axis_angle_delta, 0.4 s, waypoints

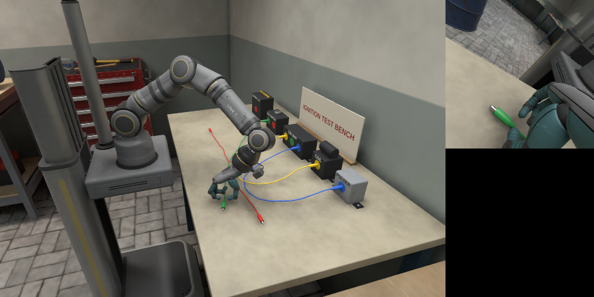R 308 -291 10, -4 -10 -99, -94 34 0, 10, tips 15 24 91, 14 55 91, 5 37 62. Base. Camera 153 -922 535, 21 85 -47, 97 -26 -3

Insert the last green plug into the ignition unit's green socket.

position: -0.1 -0.2 -1.3; rotation: -0.41 -0.52 0.75 0.3; gripper: 0.9; thumb: 0.0 0.1 0.0; index: 0.0 -0.1 0.0; middle: 0.0 0.0 -0.1
base: 0.0 0.0 0.0
